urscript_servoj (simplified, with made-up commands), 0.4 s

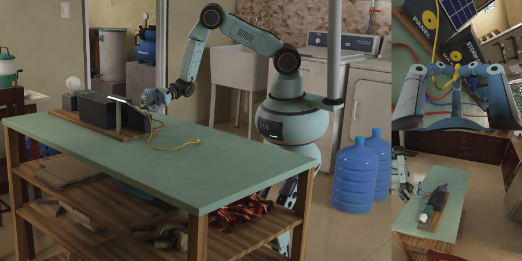R joints 45 50 110 128 75 -102, 520 -312 76, 98 8 -20, 16 -88 44, 8, tips 0 -12 132, 11 6 130, -10 6 132. Torso joints 255. Base. Camera 1652 1353 565, -63 -73 -28, -76 65 3
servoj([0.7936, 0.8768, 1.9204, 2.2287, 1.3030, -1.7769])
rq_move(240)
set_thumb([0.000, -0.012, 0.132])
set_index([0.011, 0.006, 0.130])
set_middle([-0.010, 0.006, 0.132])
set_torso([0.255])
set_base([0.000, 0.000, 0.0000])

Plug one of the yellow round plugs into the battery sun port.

servoj([0.7558, 0.9967, 1.7939, 2.2706, 1.3516, -1.8444])
rq_move(255)
set_thumb([0.000, -0.002, 0.125])
set_index([0.002, 0.001, 0.125])
set_middle([0.002, -0.003, 0.122])
set_base([0.000, 0.000, -0.0002])
